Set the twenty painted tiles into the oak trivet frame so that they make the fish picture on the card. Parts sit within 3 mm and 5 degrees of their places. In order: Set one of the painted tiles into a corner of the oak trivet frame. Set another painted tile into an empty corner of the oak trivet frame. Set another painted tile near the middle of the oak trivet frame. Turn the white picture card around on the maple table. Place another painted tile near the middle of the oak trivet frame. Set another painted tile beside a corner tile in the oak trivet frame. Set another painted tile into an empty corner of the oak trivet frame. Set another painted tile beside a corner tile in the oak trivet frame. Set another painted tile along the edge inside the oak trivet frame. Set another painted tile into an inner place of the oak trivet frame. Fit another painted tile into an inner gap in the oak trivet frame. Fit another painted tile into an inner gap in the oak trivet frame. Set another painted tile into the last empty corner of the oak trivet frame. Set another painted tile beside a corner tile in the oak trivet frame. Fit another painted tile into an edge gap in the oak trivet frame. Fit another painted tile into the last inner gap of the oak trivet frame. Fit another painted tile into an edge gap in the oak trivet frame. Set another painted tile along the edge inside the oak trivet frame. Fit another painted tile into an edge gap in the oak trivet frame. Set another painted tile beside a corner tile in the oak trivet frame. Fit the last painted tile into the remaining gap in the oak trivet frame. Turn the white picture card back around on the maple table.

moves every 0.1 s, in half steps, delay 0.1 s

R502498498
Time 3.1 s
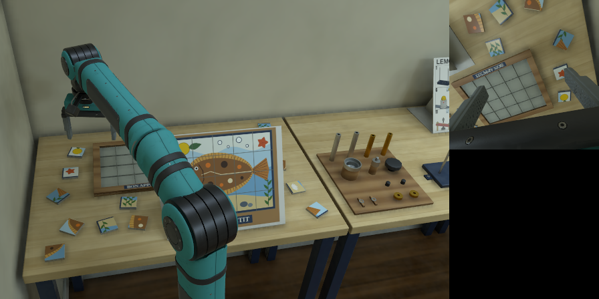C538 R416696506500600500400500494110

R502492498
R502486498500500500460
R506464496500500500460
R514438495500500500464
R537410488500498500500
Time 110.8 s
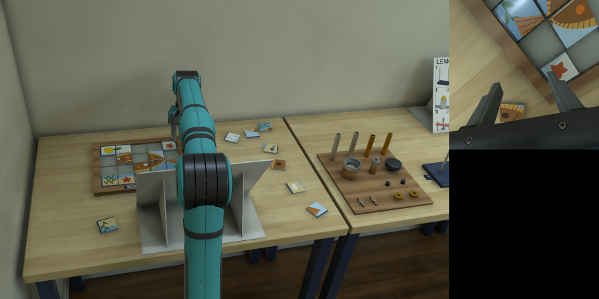C538 R480742570499600499403499523065

R562522568502538499500
R539524544502526499500
R522520523
R508510507
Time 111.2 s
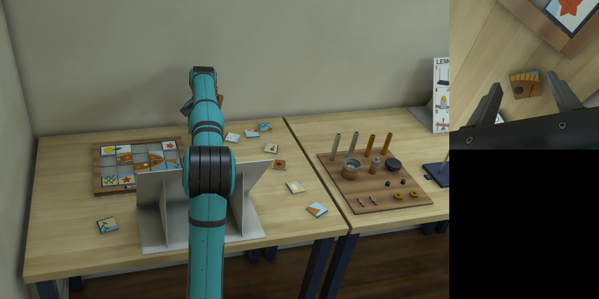C538 R491745583500600500411500546065

R503504501500502500500
hold
R499498498
hold
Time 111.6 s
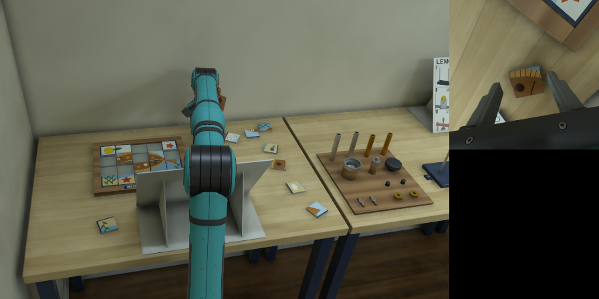C538 R492747584500600500412500548065

hold
hold
R499496498
R496496497
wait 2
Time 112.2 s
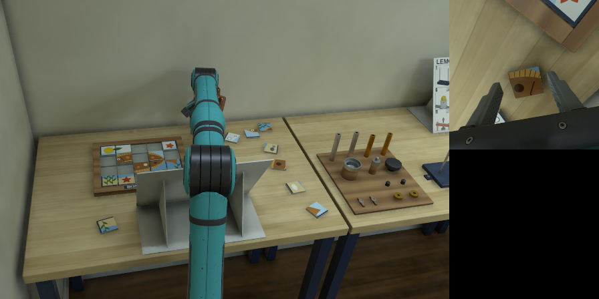C538 R492746584500600500412500548065

hold
hold
R502510499
R502522499
R502530499
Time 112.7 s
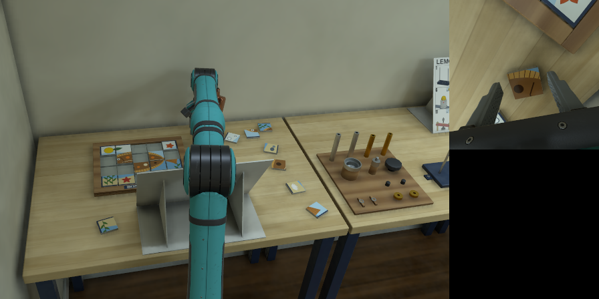C538 R492747584500600500412500548065

R500526500
R499518498
R499512498
hold
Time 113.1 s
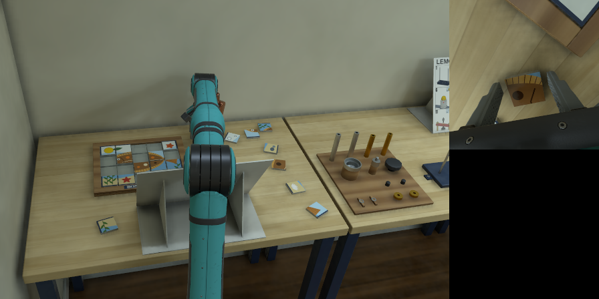C538 R492752584500600500412500548065

hold
hold
R501496497500498500460
R501496497500498500460
R501498497500500500460
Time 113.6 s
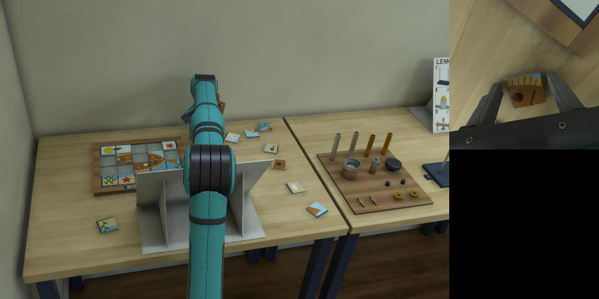C538 R492753584500600500412500548061

R499498498500500500490
R500498500500500500490
R500498500500500500490
hold
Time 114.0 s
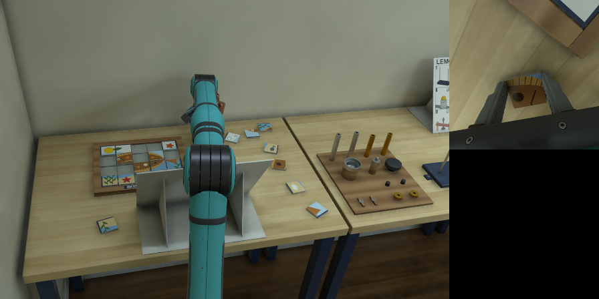C538 R492753584500600500412500548050

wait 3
R501490497
R498478496
R493458492500498500500
R482440485502494499500
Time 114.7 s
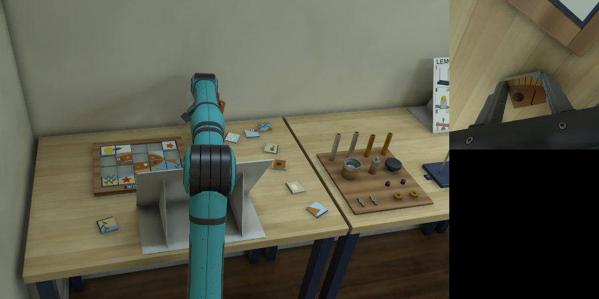C538 R492751584500600500412500548050

R459442463500484500500
R431452442500474500500
R403474419500466500500
R384486403500460500500
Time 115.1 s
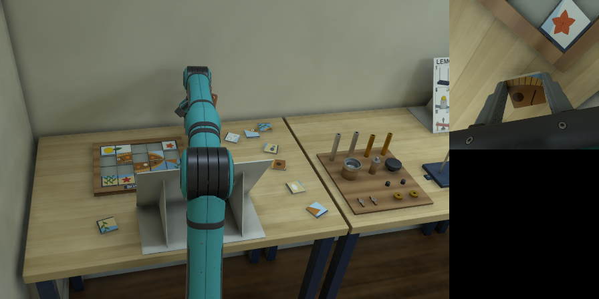C538 R484742578500600500408500538050

R376494395500458500500
R374496393500458500500
R375498395500458502500
R375498394498458502500
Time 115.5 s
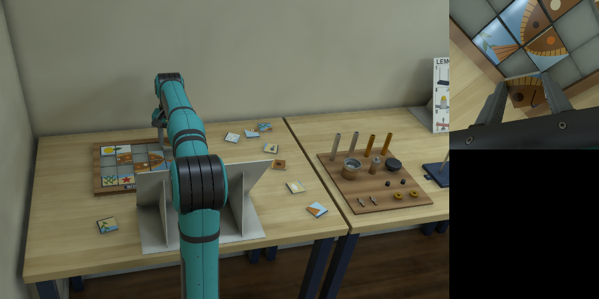C538 R463741560501600500401501515050

R375498393498458502500
R377502396498460502500
R391512408500462502500
R413524427500468502500
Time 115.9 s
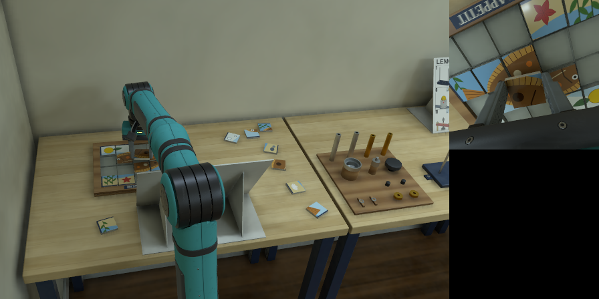C538 R441742542501600500401501490050

R446528452500478502500
R473524473
R490512490
hold
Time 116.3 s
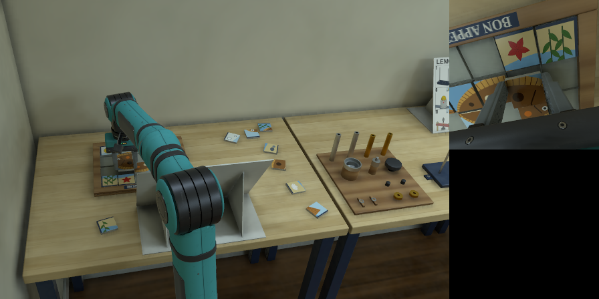C538 R431747534500600500403500477050

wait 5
R504498499
hold
hold
hold
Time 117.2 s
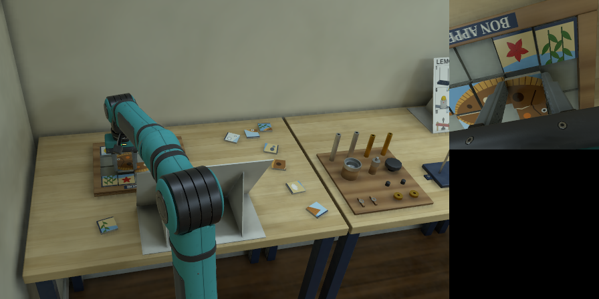C538 R431747534500600500403500477050

R502500499500498500500
R503504497
R503508497
R501508496
R500506498
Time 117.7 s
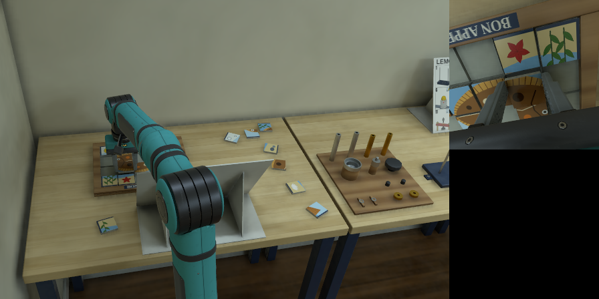C538 R432748534500600500403500476050

R500502498500500500511
hold
R502498499
hold
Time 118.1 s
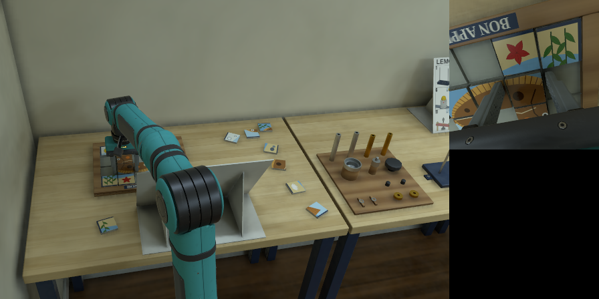C538 R431749534500600500403500476061

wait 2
R502490499
R500480498500500500504
R499464496500496500500
R494454490502486499500
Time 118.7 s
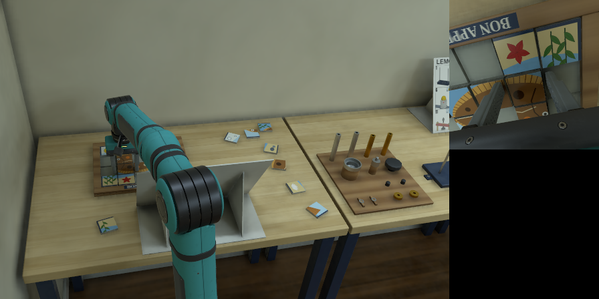C538 R431748534500600500403500476064

R483460477503466497500
R471472463502446494500
R464486444501430492500
R462492431501420492500
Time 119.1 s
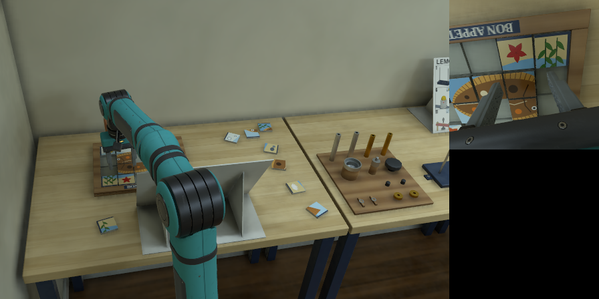C538 R429742531502600501408502461065

R466496419500414491500
R471496411500412490500
R480498403497412489500
R487496396496414488500
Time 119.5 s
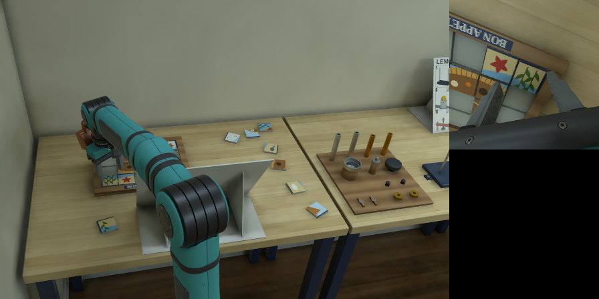C538 R422742518507600504439507421065

R496498386493414488500
R505498381493414488500
R512498375493414488500
R520500372492416487500
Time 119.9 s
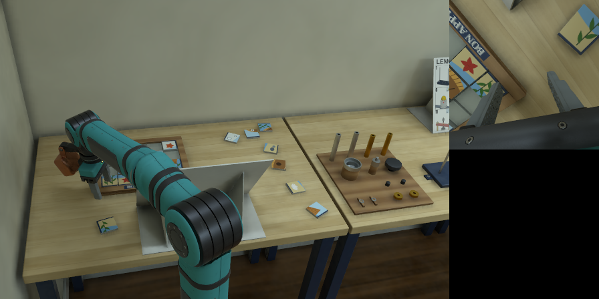C538 R421742499512599506487507401065

R522512382492424488500
R524522400491436489500
R517526434494458492500
R511522464495476496500
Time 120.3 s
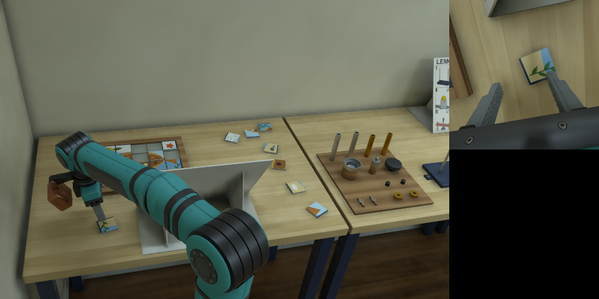C538 R424743479516598509534503406065

R505512485
hold
hold
hold
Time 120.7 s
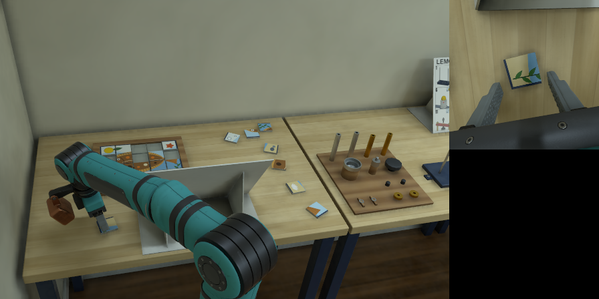C538 R425747475517598508544500410065

R501510498500500500500
R499522497500498500500
R499530497
R499526497
R501518498
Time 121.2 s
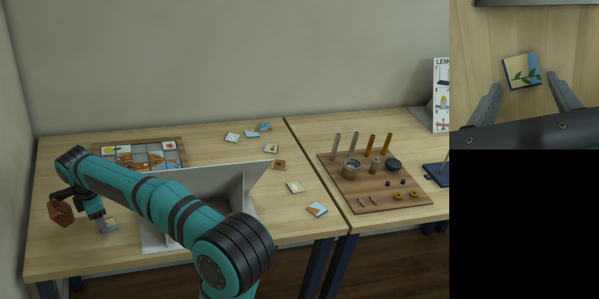C538 R425750475517598508545500411065

R501512498
hold
hold
hold
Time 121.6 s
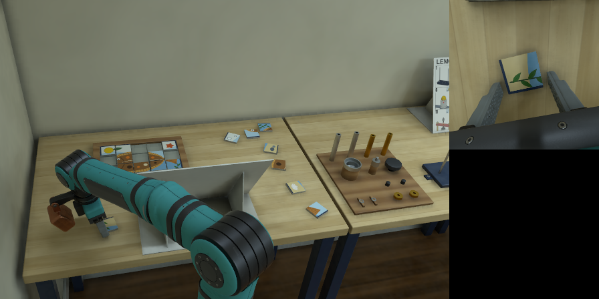C538 R425753475517598508545500411065

R501498498500500500460
R501498498500500500460
R501498498500500500460
R503498499500500500490
